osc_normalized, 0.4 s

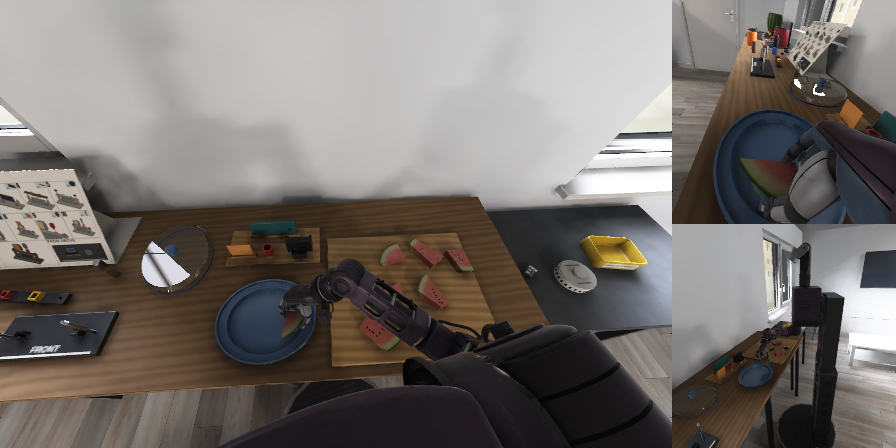R 314 23 87, -34 34 -88, 70 71 0, 24, tips 12 14 104, 12 64 105, 5 38 53, -9 36 47, -18 35 43. Base. Head -18 53. Camera 121 -24 699, 57 -19 -80, -31 -95 0

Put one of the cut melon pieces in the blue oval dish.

[-0.020, 0.072, -0.054, -0.002, -0.001, 0.054, 0.77, 0.000, 0.000, 0.000, 0.000, 0.000, 0.000, 0.000, 0.000, 0.000, 0.000, 0.000, 0.000, 0.000, 0.000, 0.000, 0.000, 0.000, 0.000, 0.000, 0.000]
